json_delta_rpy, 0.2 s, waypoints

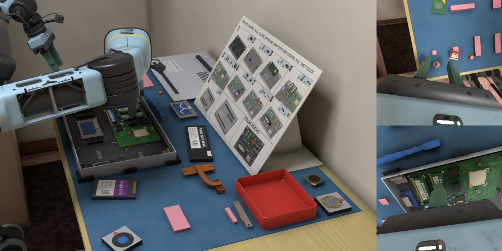R 506 66 35, 1 1 -100, 0 -100 -1, 0. L 344 440 48, 38 -13 -92, -35 -94 -1, 41. Base. Camera 223 -1200 734, 29 82 -50, 94 -33 1

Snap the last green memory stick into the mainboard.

{"right": {"position": {"x": 0.3, "y": 0.0, "z": -15.0}, "rotation": {"roll": -0.1, "pitch": 0.2, "yaw": 0.0}}, "left": {"position": {"x": 0.7, "y": 0.1, "z": -0.4}, "rotation": {"roll": 0.0, "pitch": 0.1, "yaw": 0.0}}, "base": {"forward": 0.2, "left": 0.0, "turn_left": 0.0}}
